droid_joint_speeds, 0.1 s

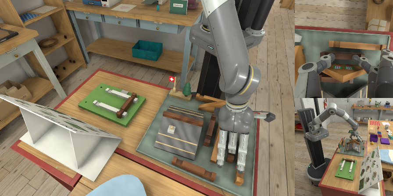R joints -19 47 39 99 -34 46 19, 399 476 61, -14 20 -97, 83 56 0, 52, tips 0 -39 175, 30 114 166, 0 36 178, -30 113 166. Torso joints 751. Camera 817 610 633, -32 -62 -71, -86 51 -5

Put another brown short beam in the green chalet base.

[0.08, -0.22, 0.11, -0.01, 0.08, 0.26, -0.14, 0.75, 0.000, 0.016, -0.008, 0.000, -0.019, 0.016, 0.000, -0.016, -0.009, 0.000, -0.019, 0.016, 0.001]
